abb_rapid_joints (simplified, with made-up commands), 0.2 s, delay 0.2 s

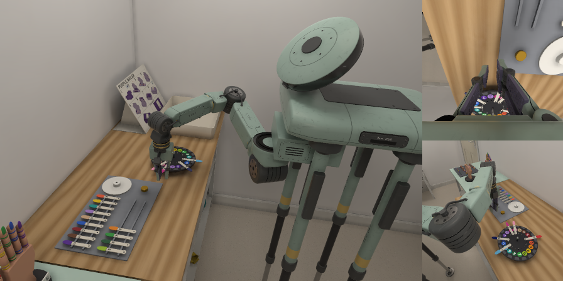R joints 69 107 -82 122 -74 92 -38, 622 -60 98, 0 -9 -100, 100 3 -1, 17. Torso joints 618. Base. Camera 358 928 853, 7 -86 -50, -99 -12 7
MoveAbsJ [68.9,107.5,-82.3,121.6,-74.2,91.7,-38.2], v10, fine, tool0;
g_MoveTo 16.6;
Set_torso [617.6];
Set_base [0.0,0.0,0.0];

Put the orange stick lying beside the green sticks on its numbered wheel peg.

MoveAbsJ [49.8,109.6,-87.0,111.6,-69.3,91.6,11.5], v400, fine, tool0;
Set_base [-0.1,-0.2,0.0];
